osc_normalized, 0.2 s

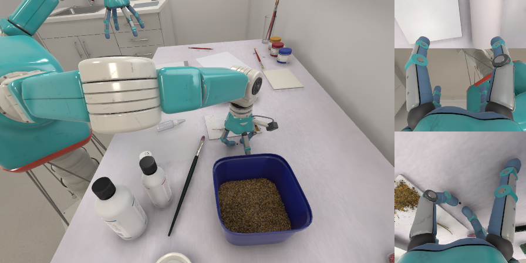R 433 -571 4, 0 0 -100, -87 49 0, 14, tips 0 -14 111, 90 0 114, 0 14 111, -96 0 109. L 418 -36 262, 0 0 -100, 0 -100 0, 126, tips 0 73 123, 73 0 123, 0 -73 123, -73 0 123. Camera 88 -803 444, 46 57 -68, 72 -69 -8

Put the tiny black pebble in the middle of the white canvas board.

[0.000, 0.002, -0.008, 0.000, 0.000, 0.000, 0.78, 0.000, 0.000, 0.000, 0.000, 0.000, 0.000, 0.000, 0.000, 0.000, 0.000, 0.000, 0.000, 0.000, 0.000, 0.000, 0.000, 0.000, 0.000, -1.00, 0.000, 0.000, 0.000, 0.000, 0.000, 0.000, 0.000, 0.000, 0.000, 0.000, 0.000, 0.000]
